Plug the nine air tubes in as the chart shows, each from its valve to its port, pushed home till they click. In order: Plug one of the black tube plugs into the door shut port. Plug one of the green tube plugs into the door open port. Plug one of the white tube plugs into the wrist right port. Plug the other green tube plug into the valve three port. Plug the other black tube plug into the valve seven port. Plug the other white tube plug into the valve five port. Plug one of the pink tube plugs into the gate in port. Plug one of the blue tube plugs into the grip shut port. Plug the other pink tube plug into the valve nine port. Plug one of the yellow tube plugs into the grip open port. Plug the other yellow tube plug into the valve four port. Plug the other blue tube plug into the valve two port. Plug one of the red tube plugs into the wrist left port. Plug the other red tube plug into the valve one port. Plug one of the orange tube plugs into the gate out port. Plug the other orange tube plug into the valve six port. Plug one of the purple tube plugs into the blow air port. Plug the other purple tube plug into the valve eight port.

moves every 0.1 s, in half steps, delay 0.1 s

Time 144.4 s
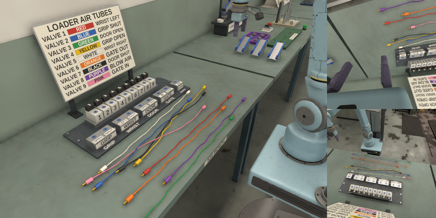C534 R573587505500600500439500421072e615524435

hold
B500505504
B500518515
B501533528
B502543537
B502544538
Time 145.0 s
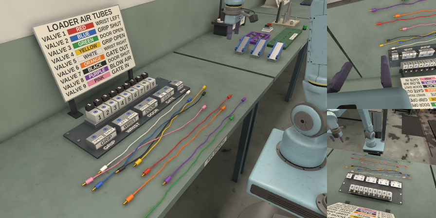C534 R561587494500600500443500418072e609524429

B503536532
B503520519
hold
hold
hold
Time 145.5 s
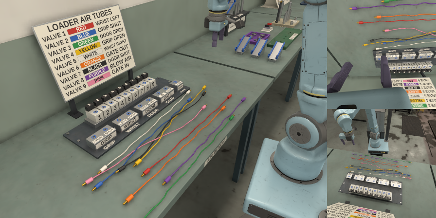C534 R546587478500600500450500413072e597524414

hold
hold
R498510502500496498460
R498520504498492496460
R497530508495486493460
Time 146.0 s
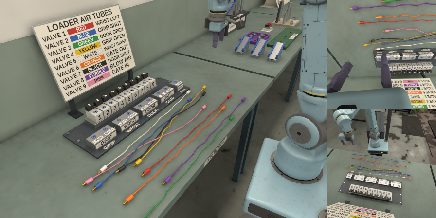C534 R546588479501600500452500412072e597524415

R497534510495480489500
R495538511494474487460
R497540510494470485460
R497538510496470482472
R495538511496470482500
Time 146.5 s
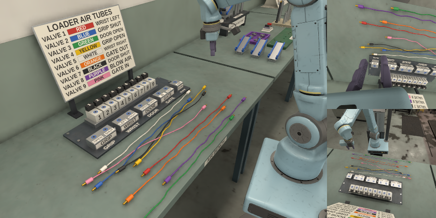C534 R545598481514599496473500404025e591527423

R497536510496468482500
R497536512498468480500
R497534510500470482500
R497534510500470482500
R497534510502470482500
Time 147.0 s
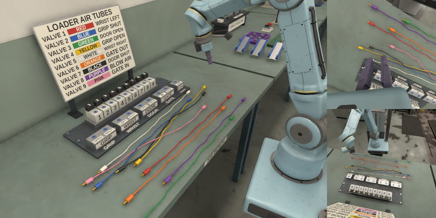C534 R544608484532595501503500400018e584531430

R495534511504470481500
R497534510504470481500
R497532512504470483500
R497534510506468483500
R495534511506470483500
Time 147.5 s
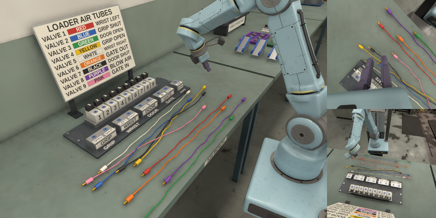C534 R543618487545588515532500405018e577534434

R497534510508470483500
R497534512508470485500
R497534508510468485500
R497538508510468485500
R497538508512470484500
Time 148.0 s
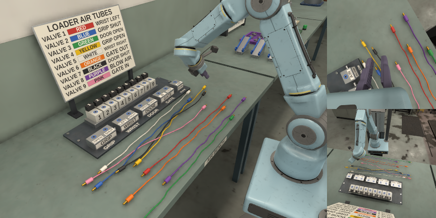C534 R542628490551578537559500419018e571537435

R497538510512470486500
R497540508513470488500
R499540508515470488500
R497538508513472488500
R497536506511476493500
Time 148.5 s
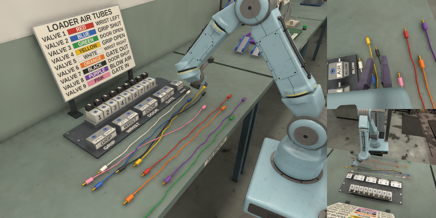C534 R542639493546566560579500439018e564541435

R501530506507486495500
R501524506504492498500
R501516506
R500508504
hold
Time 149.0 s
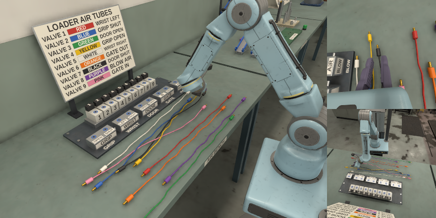C534 R542645494541562567585500447018e559545436

hold
hold
R503506510
R508514519
R513526527500498500500e499516528
R514536531
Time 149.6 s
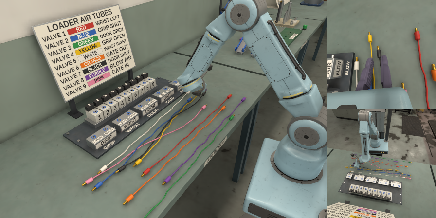C534 R542647496541562567585500447018e558546438

R511536523
R505528509
R502516504
R500512502
R500506500
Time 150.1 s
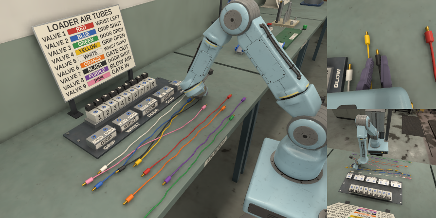C534 R545655501541562567585500448018e556551444

hold
hold
R500500500500500500482
hold
hold
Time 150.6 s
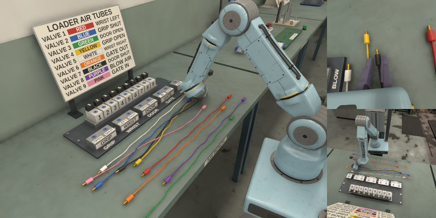C534 R545656501541562567585500448018e556552445

hold
hold
hold
hold
R500486500
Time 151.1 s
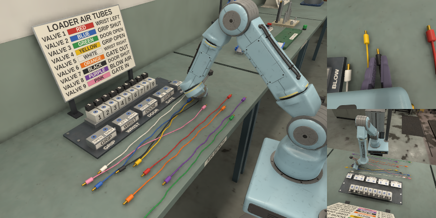C534 R545656501541562567585500448011e556552445

R498470498498502502500
R495454495491506507500
R491446493483512510500
R485436490478516515500
R478432485476518517500
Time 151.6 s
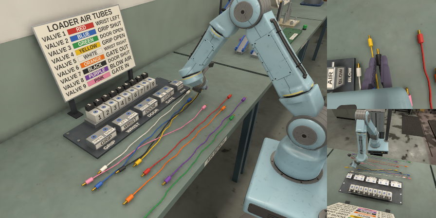C534 R543645500541570559582500443011e562545442

R476434483476518519500
R472438481474518521500
R469442480474520521500
R467446478477520523500
R465452476479518523500
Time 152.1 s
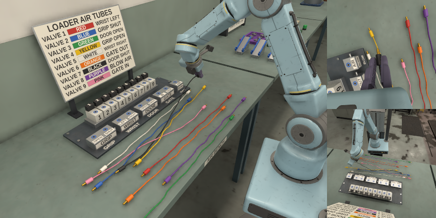C534 R535627495534588534570500429011e574538438

R463458474479518525500
R458466473479520525500
R454470471481520524500
R452476470483518526500
R452480468483518526500e513500508
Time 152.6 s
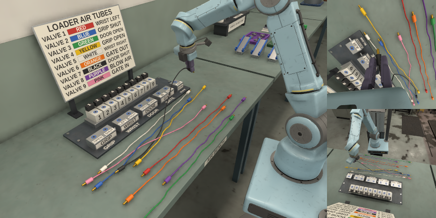C534 R524617487516598511557500418011e578536438

R452484468483518526500
R450490468483518528500
R448494466485518530500
R446496466487520530500
R444500469487520530500
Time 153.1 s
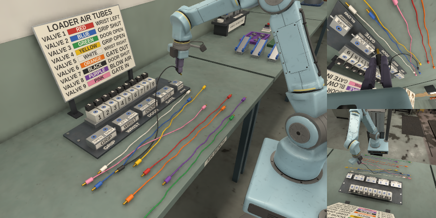C534 R510613478490599495541500409011e581536439

R442504469489518529500
R441510475490518531500
R437516479492518531500
R437526492492518531500
R436534504494518531500
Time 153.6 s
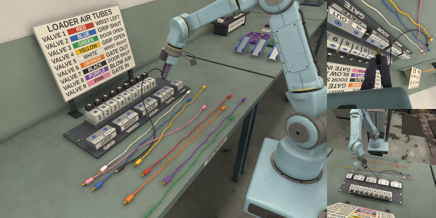C534 R493616471461592490525500403011e580536440

R442548517494520533500
R448558520496518531500
R460564521498510520500
R472566519501504508500
R485554512500502502500
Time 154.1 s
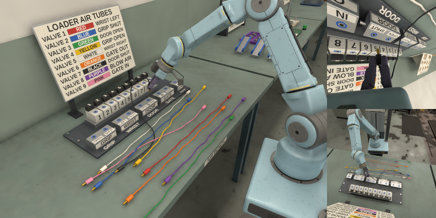C534 R479630475439579493511499401011e577545453

R493538505
R498522504
R500510502
hold
R500500500
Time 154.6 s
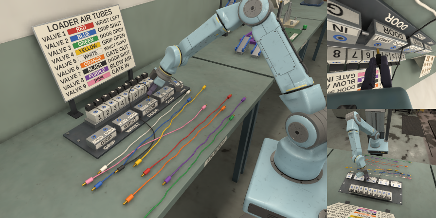C534 R478637476439579493510499401011e573551458

hold
hold
R498506498500500502500
R498510498500500504500
R500514500
R500516500
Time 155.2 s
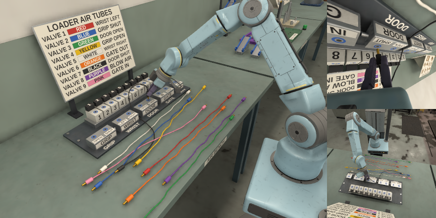C534 R477639476438578494510500401011e574551459

R498522498
R500524498
R500532500
R500532500
R500530500500500498500
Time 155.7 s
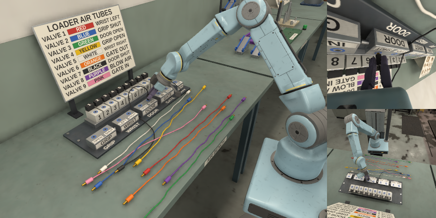C534 R477643476437577494510501401011e573554461

hold
hold
R500512500500500498500
R500506500500500500510
R500504500500500500507
